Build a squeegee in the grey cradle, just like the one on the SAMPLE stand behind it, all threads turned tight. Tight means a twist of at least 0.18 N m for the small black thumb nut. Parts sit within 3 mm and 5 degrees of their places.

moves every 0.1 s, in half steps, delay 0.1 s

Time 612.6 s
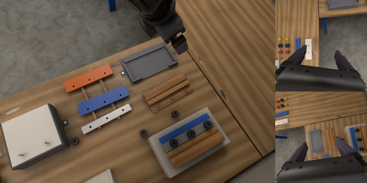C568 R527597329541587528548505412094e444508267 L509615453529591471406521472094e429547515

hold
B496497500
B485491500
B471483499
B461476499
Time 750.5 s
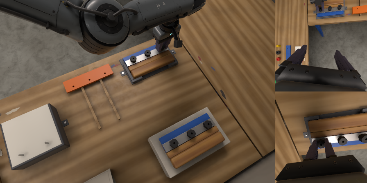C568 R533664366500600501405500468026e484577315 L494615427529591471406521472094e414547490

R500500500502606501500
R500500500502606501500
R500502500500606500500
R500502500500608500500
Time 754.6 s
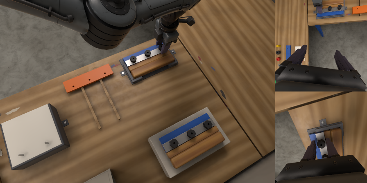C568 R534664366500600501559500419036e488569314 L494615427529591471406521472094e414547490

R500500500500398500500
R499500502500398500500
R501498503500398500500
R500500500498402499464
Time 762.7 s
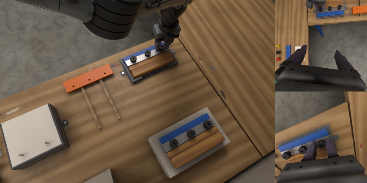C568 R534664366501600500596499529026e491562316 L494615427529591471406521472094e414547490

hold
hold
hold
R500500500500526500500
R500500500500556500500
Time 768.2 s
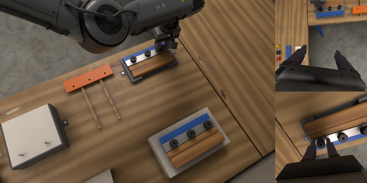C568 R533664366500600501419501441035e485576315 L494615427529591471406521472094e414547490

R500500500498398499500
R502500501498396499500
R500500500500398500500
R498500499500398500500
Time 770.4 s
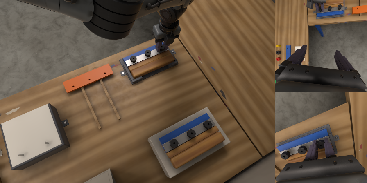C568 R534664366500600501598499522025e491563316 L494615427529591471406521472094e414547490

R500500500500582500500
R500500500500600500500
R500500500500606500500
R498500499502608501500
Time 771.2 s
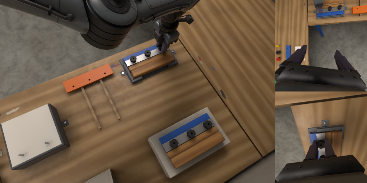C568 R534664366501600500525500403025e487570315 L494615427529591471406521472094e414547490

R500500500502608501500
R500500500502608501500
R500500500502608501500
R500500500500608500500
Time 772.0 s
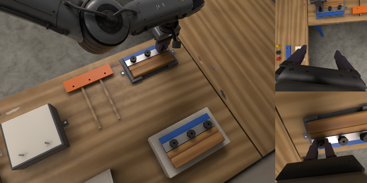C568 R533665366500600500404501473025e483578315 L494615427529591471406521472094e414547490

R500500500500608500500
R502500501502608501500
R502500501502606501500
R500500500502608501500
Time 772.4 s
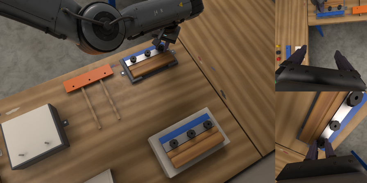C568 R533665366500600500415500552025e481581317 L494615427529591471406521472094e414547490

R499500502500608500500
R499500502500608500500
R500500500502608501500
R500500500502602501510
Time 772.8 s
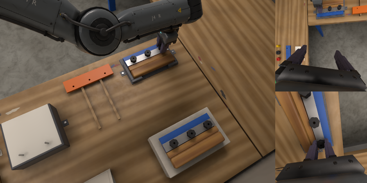C568 R533665366501600500481500598025e479584318 L494615427529591471406521472094e414547490

R500500500500570500500
R500500500500536500500
R500500500502520501500
R500500500500516500500
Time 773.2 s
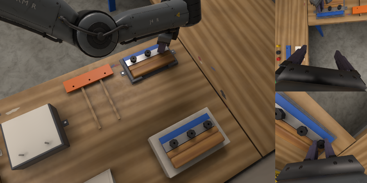C568 R533665366500600500528500596035e478586319 L494615427529591471406521472094e414547490

R500502500500516500500
R499500502500516500500
R500500500500510500500
hold
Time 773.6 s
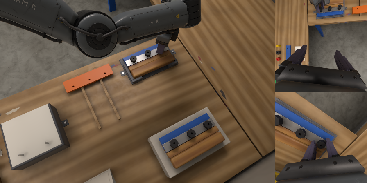C568 R533665366500600500538500593035e478586319 L494615427529591471406521472094e414547490

hold
hold
R500500500500474500500
R500500500500444500500
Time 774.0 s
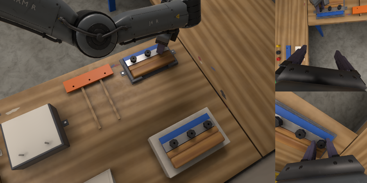C568 R533665366500600500530500595035e478586319 L494615427529591471406521472094e414547490

R500498500500420500500
R500498500500402500500
R503500499501396498500
R500500500500394500500
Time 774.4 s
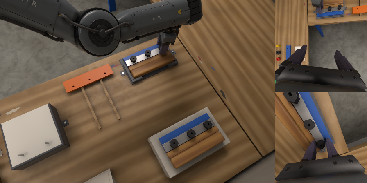C568 R534665366500600501453500588035e480583317 L494615427529591471406521472094e414547490

R498500499500394500500
R502500501500396500500
R500500500498396499500
R500498500500394500500
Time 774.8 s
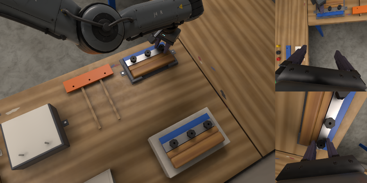C568 R534665366500600500407500537035e482580317 L494615427529591471406521472094e414547490

R500500500500394500500
R500500500501394498500
R499500502500394500500
R500500500500394500500
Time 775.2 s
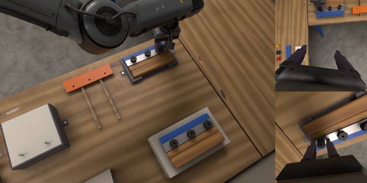C568 R533665366500600500409500458035e484577316 L494615427529591471406521472094e414547490

R503500499500396500500
R501500498498396499500
R500500500501394498500
R499498502501394498500
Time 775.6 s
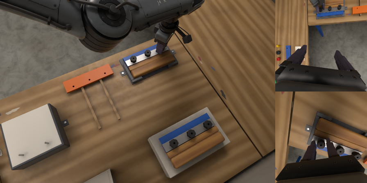C568 R534665366500600501468501405035e486573315 L494615427529591471406521472094e414547490

R498500499500394500500
R500500500500394500500
R500500500500396500500
R500498500498396499500
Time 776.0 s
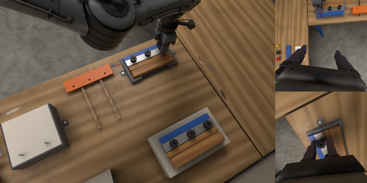C568 R533665366500600500554500416035e488569315 L494615427529591471406521472094e414547490

R500500500500394500500
R502500501500398500465
R501500498500418500500
R500500500500440500500
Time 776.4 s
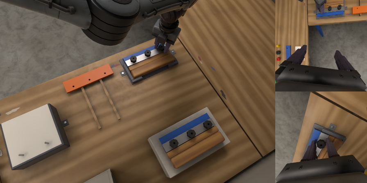C568 R533665366500600500594500465034e489566316 L494615427529591471406521472094e414547490

R500500500500468500500
hold
hold
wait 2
R499500502500526500500
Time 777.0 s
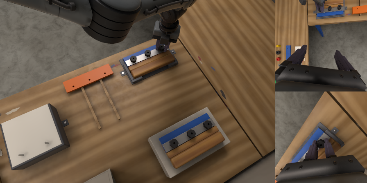C568 R534665366500600500598500478025e490565316 L494615427529591471406521472094e414547490

R499500502500554500500
R499500502500578500500
R500500500500594500500
R500500500500600500500
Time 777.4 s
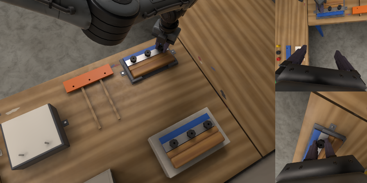C568 R533665366500600500572500430025e489568315 L494615427529591471406521472094e414547490

R500500500500602500500
R500500500500602500500
R500500500500602500500
R500500500500602500500
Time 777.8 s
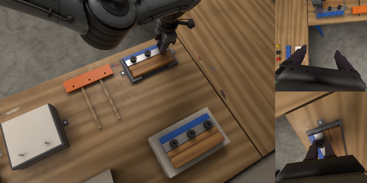C568 R533665366500600500512500401025e487572315 L494615427529591471406521472094e414547490

R500500500500602500500
R500500500502602501500
R500500500502602501500
R500500500500602500500
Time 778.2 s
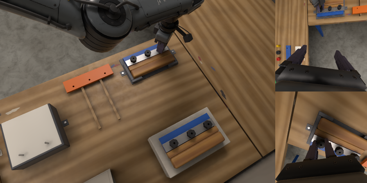C568 R533665366500600500438500421025e485575315 L494615427529591471406521472094e414547490

R500500500500598500500
R500500500500580500500
R500500500500560500500
R500500500500548500500
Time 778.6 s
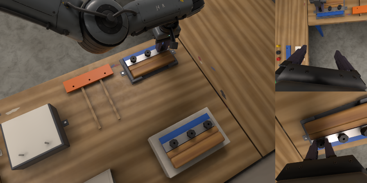C568 R534665366500600500403500476025e483578316 L494615427529591471406521472094e414547490

R500500500500544500500
R500500500500544500500
R500500500500542500500
R500500500500542500500
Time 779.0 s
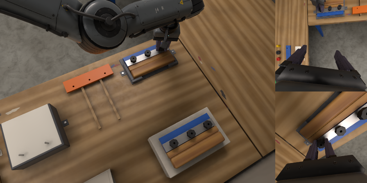C568 R534665366500600500401500514025e483579316 L494615427529591471406521472094e414547490

R498500499500542500500
R498500499500542500500
R500500500500544500500
R500500500500544500500
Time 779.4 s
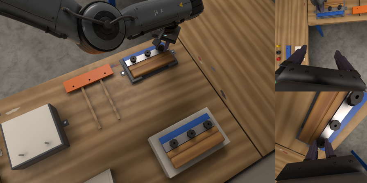C568 R534665366500600500411500546025e482580317 L494615427529591471406521472094e414547490

R500500500500542500500
R500500500500542500500
R500500500500542500500
R500500500500542500500
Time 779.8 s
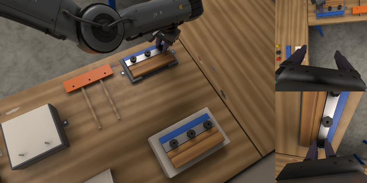C568 R534665366500600500428500569025e481582317 L494615427529591471406521472094e414547490

R500500500500544500500
R500500500500544500500
R500500500502542501500
R499500502502532501500
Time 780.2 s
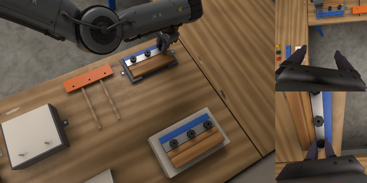C568 R534665366500600500453500588025e480583318 L494615427529591471406521472094e414547490

R499500502500522500500
R500500500500494500500
hold
hold
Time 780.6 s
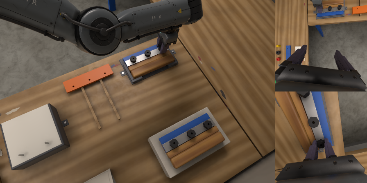C568 R534665366500600500459500591025e480583318 L494615427529591471406521472094e414547490

hold
hold
R500500500500514500500
R500500500500526500500
R500500500500530500500
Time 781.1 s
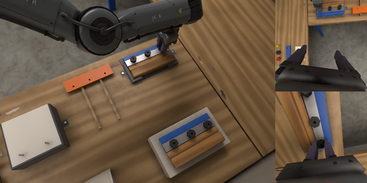C568 R534665366500600500464500593025e480583318 L494615427529591471406521472094e414547490

R500500500500528500500
R500500500500520500500
hold
hold
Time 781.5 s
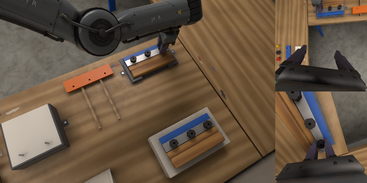C568 R534665366500600500478500598026e479584318 L494615427529591471406521472094e414547490

R500500500500502500510
hold
hold
hold
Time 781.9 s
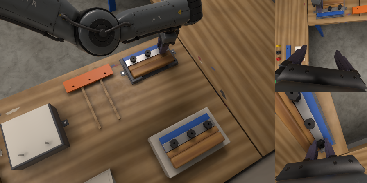C568 R534665366500600500479500598036e479584318 L494615427529591471406521472094e414547490

hold
hold
R501480503e508488493
R501460503501500498509e524462479
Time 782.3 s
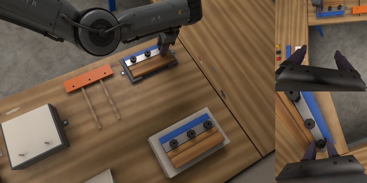C568 R533662366501600500479500598036e480583318 L494615427529591471406521472094e414547490

R501444498503500490500e522458448
R495436493507502481520e507470423
R486446493510502476500e495482412
R486460493512500472531e488484413
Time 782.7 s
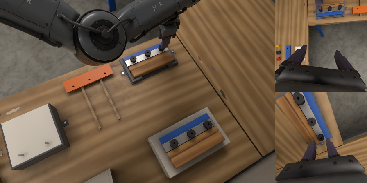C568 R533651365514599505480498598045e482576303 L494615427529591471406521472094e414547490

R487468495513500471500e480490420
R488468496513500471518e474494427
R488470496511500470500e472494432
R488470496512500468510
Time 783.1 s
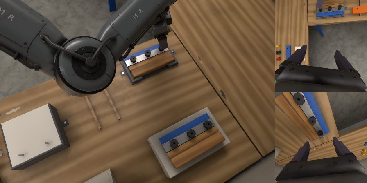C568 R530644364536592513479494598078e477574286 L494615427529591471406521472094e414547490

R488470496511500470500
R487472495510498471504
R490476497510498476500
R493482496506500483500
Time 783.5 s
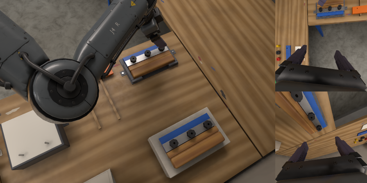C568 R527638363554582520477492597092e471571274 L494615427529591471406521472094e414546490

R496488498504500488500
R497492501502498492500
hold
hold
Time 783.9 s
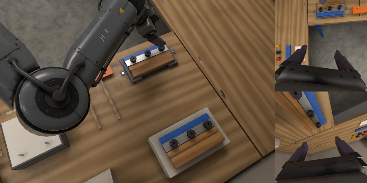C568 R526636363559578521476492597092e469570271 L494615427529591471406521472094e414546490

R500500500
hold
hold
hold
